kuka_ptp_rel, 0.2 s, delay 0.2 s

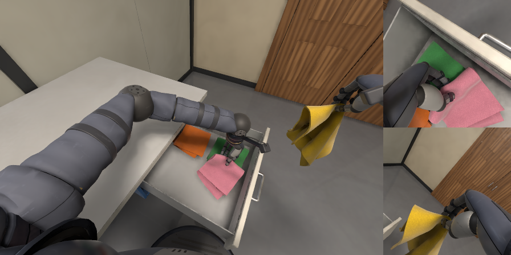R joints 100 80 -83 133 56 -69 59, 501 -301 1003, 34 0 -94, 94 -1 34, 0, tips 16 45 122, 21 60 126, 4 60 125, -13 53 121, -28 55 109. L joints 80 3 -106 79 78 -68 48, 456 -70 689, -43 28 -86, -72 46 51, 4, tips 18 -41 123, 22 -60 126, 4 -59 125, -13 -53 121, -27 -55 109. Torso joints 571. Base. Head 12 50. Camera 126 16 1278, 63 13 -76, 21 -98 0

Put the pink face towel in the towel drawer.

R: PTP_REL {A1 0.01, A2 -0.08, A3 0.01, A4 0.00, A5 -0.02, A6 -0.07, A7 0.04}
L: PTP_REL {A1 -0.50, A2 -0.58, A3 -0.23, A4 -1.11, A5 -0.12, A6 0.17, A7 -1.28}
L: GRIP(0.0)
